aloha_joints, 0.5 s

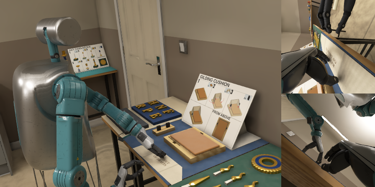R joints -14 18 -33 63 30 95 -18, 297 -224 805, 100 2 0, 0 1 100, 18, tips 15 30 124, 21 63 126, 4 63 125. L joints 50 -2 -88 84 7 -49 -6, 417 -178 818, 64 -1 -76, 3 100 2, 60, tips 15 -9 125, 20 -84 125, 4 -85 125. Torso joints 325. Base. Camera -104 -1216 1519, 39 86 -32, 89 -44 -11
[0.866, -0.030, -1.533, 1.474, 0.113, -0.855, -0.100, 0.63, 0.015, -0.009, 0.125, 0.020, -0.084, 0.125, 0.004, -0.085, 0.125, -0.244, 0.311, -0.570, 1.099, 0.516, 1.650, -0.318, 0.19, 0.015, 0.030, 0.124, 0.021, 0.063, 0.126, 0.004, 0.063, 0.125, 0.325, 0.000, 0.000, 0.000]

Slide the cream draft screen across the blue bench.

[0.766, -0.017, -1.543, 1.597, 0.007, -0.967, -0.082, 0.63, 0.015, -0.009, 0.124, 0.022, -0.085, 0.126, 0.004, -0.085, 0.125, -0.207, 0.301, -0.567, 1.073, 0.524, 1.632, -0.301, 0.19, 0.015, 0.030, 0.124, 0.021, 0.064, 0.125, 0.004, 0.064, 0.125, 0.326, 0.000, 0.000, 0.000]
